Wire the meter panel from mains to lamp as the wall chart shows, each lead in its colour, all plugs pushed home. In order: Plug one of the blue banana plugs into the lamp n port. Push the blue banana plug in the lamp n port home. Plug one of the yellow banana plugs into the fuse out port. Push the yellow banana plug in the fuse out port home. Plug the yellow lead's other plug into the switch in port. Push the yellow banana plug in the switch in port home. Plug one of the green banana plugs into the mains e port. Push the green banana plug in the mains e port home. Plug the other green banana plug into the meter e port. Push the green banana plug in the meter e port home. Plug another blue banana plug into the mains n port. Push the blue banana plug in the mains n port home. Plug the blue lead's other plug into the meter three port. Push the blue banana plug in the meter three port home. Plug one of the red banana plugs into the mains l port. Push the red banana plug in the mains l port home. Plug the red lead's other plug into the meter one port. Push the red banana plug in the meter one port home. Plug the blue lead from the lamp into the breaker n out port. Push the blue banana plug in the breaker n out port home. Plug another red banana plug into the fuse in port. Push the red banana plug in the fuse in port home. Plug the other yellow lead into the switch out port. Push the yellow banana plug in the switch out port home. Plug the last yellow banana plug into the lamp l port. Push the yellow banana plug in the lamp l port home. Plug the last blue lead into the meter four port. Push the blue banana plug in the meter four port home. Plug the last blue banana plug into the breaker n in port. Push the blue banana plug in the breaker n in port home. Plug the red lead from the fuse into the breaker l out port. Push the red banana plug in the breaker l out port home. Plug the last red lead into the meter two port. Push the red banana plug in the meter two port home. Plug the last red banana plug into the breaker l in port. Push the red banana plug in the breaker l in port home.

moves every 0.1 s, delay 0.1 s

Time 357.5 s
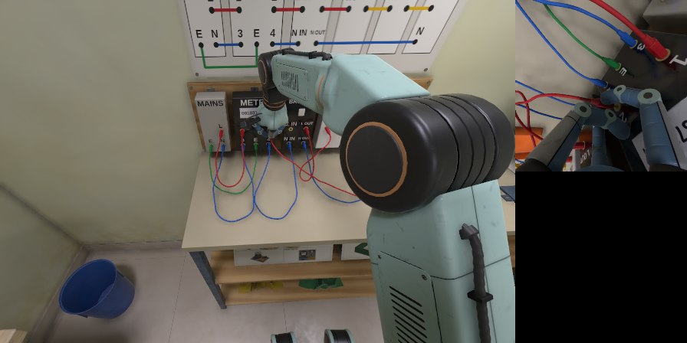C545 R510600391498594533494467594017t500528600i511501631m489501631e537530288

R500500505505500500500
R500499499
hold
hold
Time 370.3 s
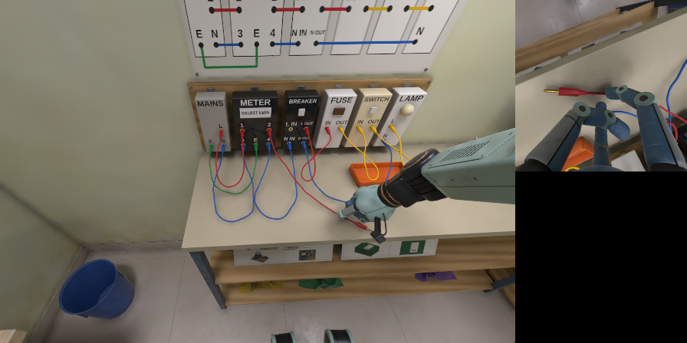C545 R565627331476594524434466567026t500528600i515509645m485509644e554511256

Rt500501502
Ri505503501m495503501
Rt500500501
hold
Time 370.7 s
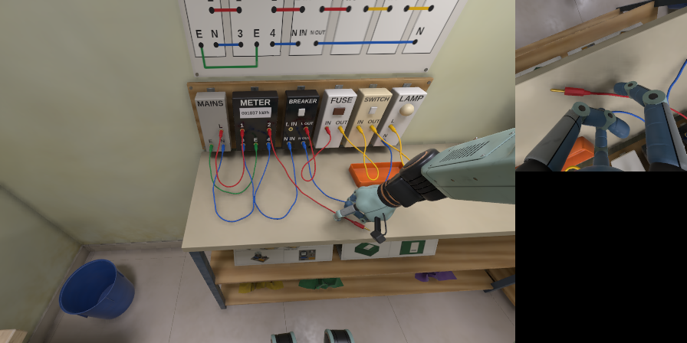C545 R565627331476594524434466567045t500528602i527516647m472516647e554511256

hold
R500488500
R500475500
R500470500
R500473500
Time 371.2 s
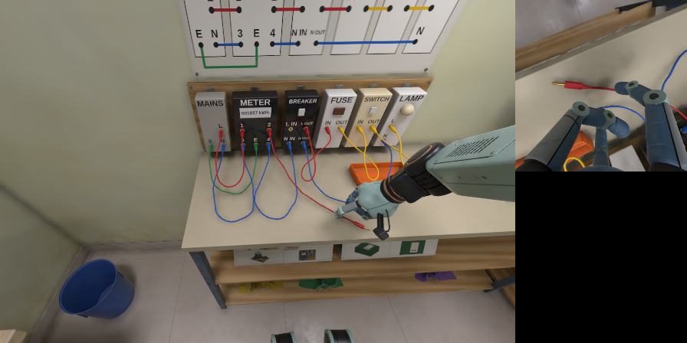C545 R565620331476594524434466567045t500528602i528516647m472516647e552509251

R500483500
hold
hold
hold
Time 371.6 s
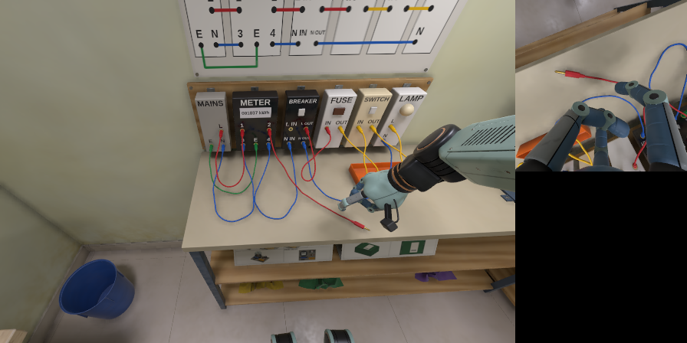C545 R564614331476594524434466567045t500528602i528516647m472516647e551508248

hold
hold
hold
R501500500500505500500t500477521i500500486m500500486
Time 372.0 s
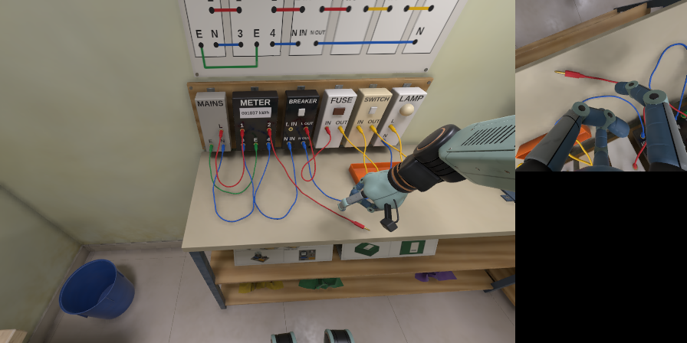C545 R564614331476594524434466567045t500528602i528516647m472516647e552508248

R501501500500510500500t500453530
R500501499500514500500i500500489m500500489
R500500499500517499500i495497496m505497496
R501500498500517499500t500487502m507496499
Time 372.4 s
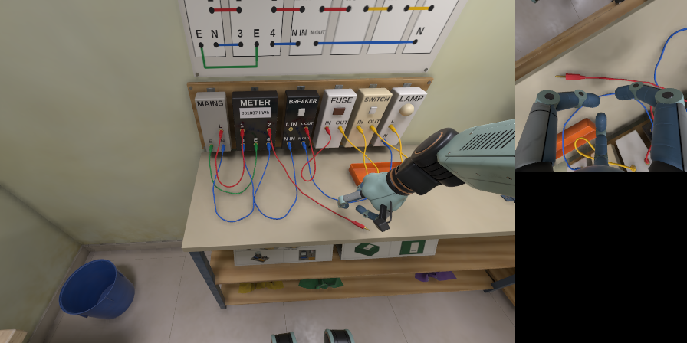C545 R565614331480594528446466577034t500485631i526515633m474515633e551508246

R501501498500518500500
R501501499500518500500t500497500i496498500m504498500
R500501499500518500500t500503500i496498500m504498500
R501501499500518500500i496498500
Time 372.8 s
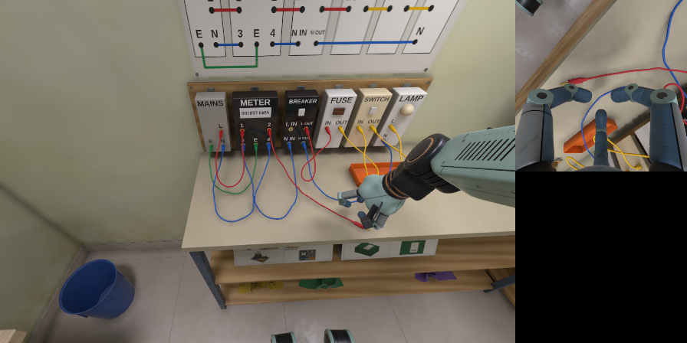C545 R565614331490594533473466590028t500478632i519511633m481511633e549507241

R501501499500518500500t500504498i495497497m506497497
R500501499500517500500t500501500i498499500m501499500
R501500499500518500500t500504498i493496496m507496496
R501500499500518500500t500498501i501500501m499500501
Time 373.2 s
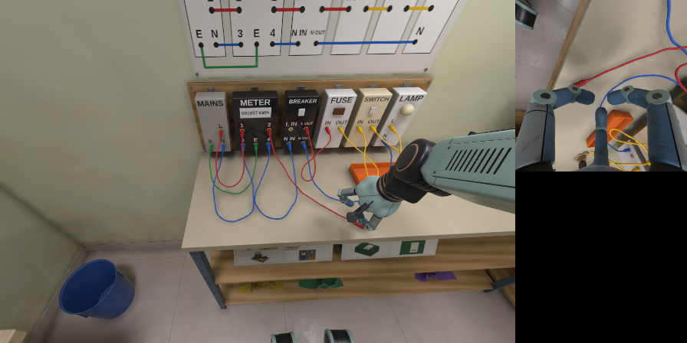C545 R566615330499594534498466594019t500482631i515509631m486508631e549507239

R501501499500518499500t500499501
R500501499500518499500
R500501499500519500500m498501501
R501501499500519500500
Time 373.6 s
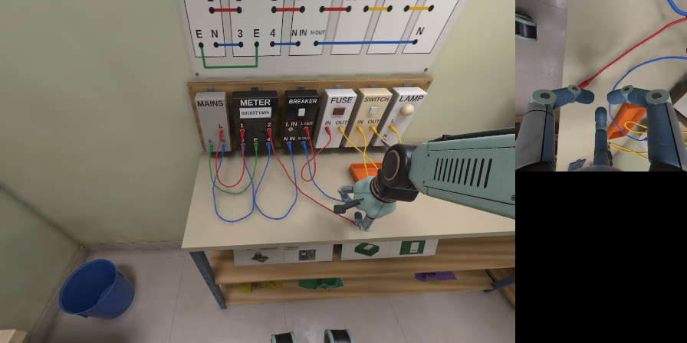C545 R566615330508594534520465592021t500481632i516509632m485509632e550507238

R501501499500518500500
R501501499500518500500
R501501500500518500500
R501501500499518500500
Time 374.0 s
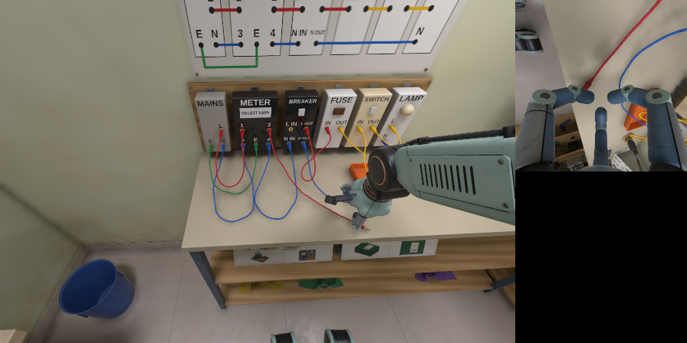C545 R567616329518594530548465581022t500481632i516509632m484509632e550507240

R500500500500519500500
R500500499500518500500
R501501499500518500500
R501501500500518500500
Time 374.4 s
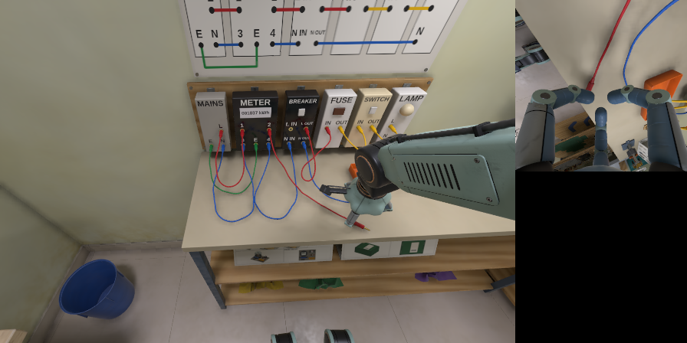C545 R568616329524594524566466567022t500481632i516509632m484509632e551507242

R501501500500518500500
R501501500500518500500
R501501500500518500500
R501501499500518500500
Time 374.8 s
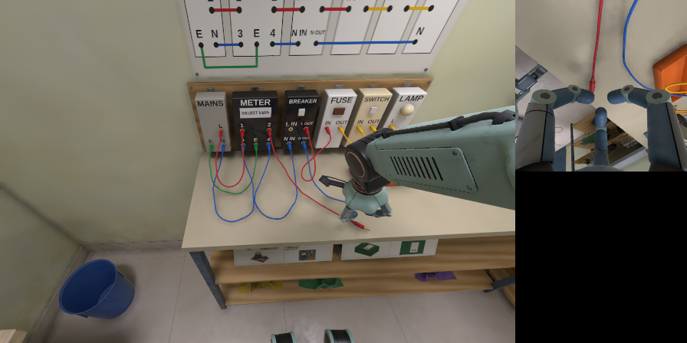C545 R568616329530594517582466546022t500481632i516509632m484509632e551508246

R501501500500518500500
R501501500499518500500
R501501500499518500500
R501501500500518500500
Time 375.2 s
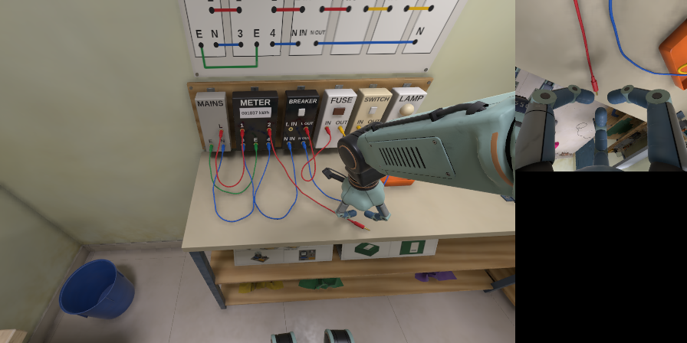C545 R569616328533594507592466521022t500481632i516509632m484509632e551509251

R501501500500518499500
R501500500500518499500
R501501500500518500500
R502501499500518500500
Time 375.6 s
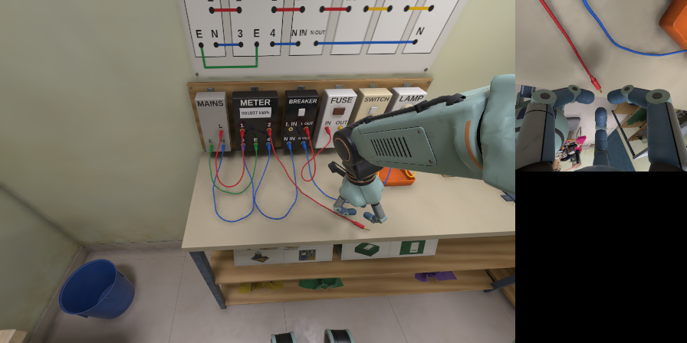C545 R569617328534594498594466495022t500481632i516509632m484509632e551510256

R502501500500518500500
R502501500500518500500
R502501500500518500500
R501501500500518500500
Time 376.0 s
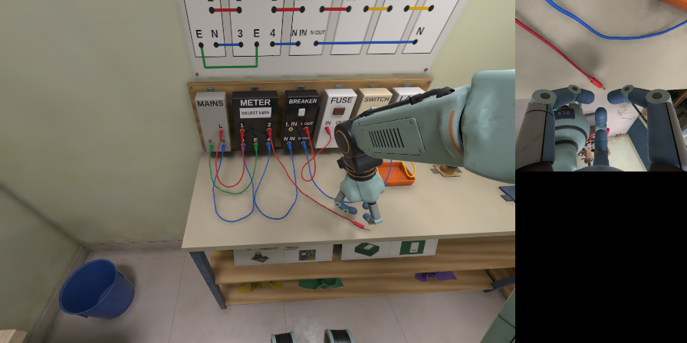C545 R570617328532594488588466466022t500481632i516509632m484509632e551513261

R501500500500517500500
R501500500500514500500
R501501500499509500500
hold
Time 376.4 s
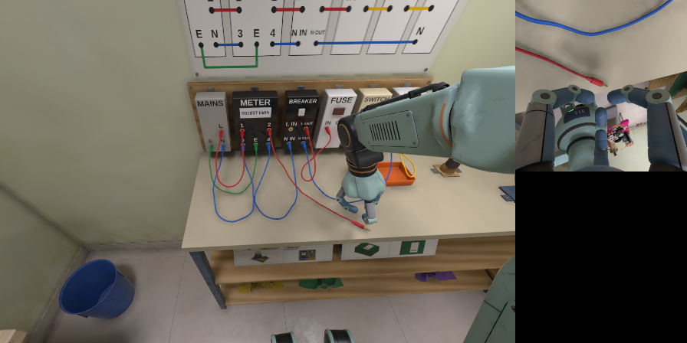C545 R570617327528594481579466449022t500481632i516509632m484509632e551514265

R500500500500501500500
hold
hold
Rt500506504
Rt500510506
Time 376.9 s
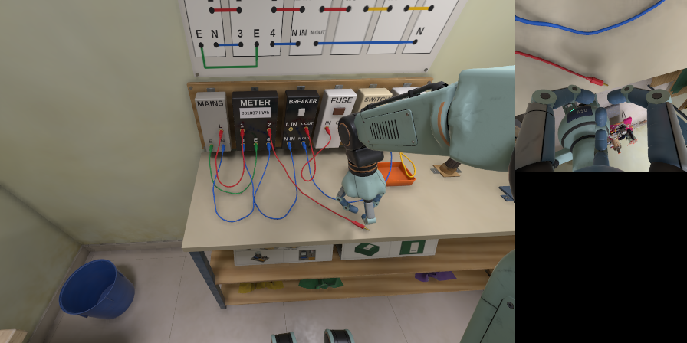C545 R570617327528594481578466448022t500481632i516509632m484509632e551514265

Rt500516497
Rt500521488
Rt500521486
Rt500519484
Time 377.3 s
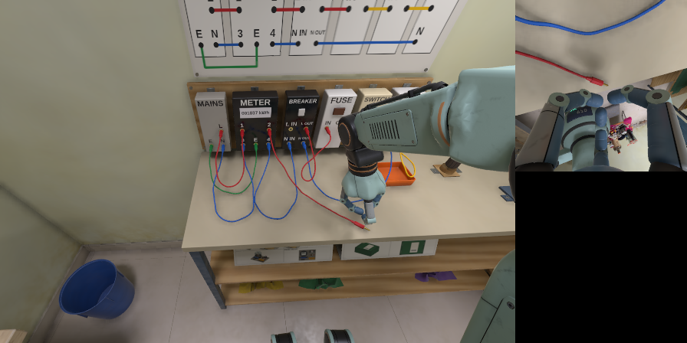C545 R570617327528594481578466448010t500498631i516509632m484509632e551514265

Rt500517483
Rt500515482
Rt500511486
hold
